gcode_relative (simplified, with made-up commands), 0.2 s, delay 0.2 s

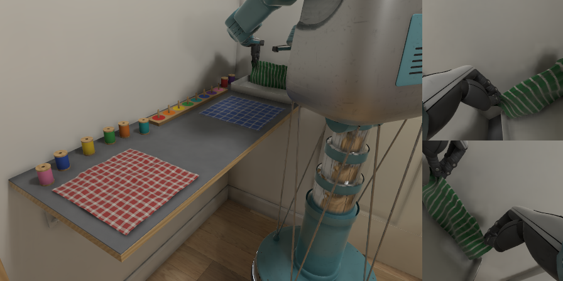R 494 -138 122, 20 -28 -94, 72 -61 33, 0, tips 15 37 124, 21 46 124, 5 44 124. L 658 -26 123, 19 -28 -94, -67 66 -33, 0, tips 15 -39 123, 22 -48 125, 4 -44 124. Base. Camera -620 702 461, 82 -33 -47, -36 -93 3

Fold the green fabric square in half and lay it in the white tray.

T1 G91 G1 X-10.1 Y15.0 Z-10.1
T2 G91 G1 X-9.7 Y14.8 Z-10.5 A0.1 B-0.3 C-0.9 S0.2
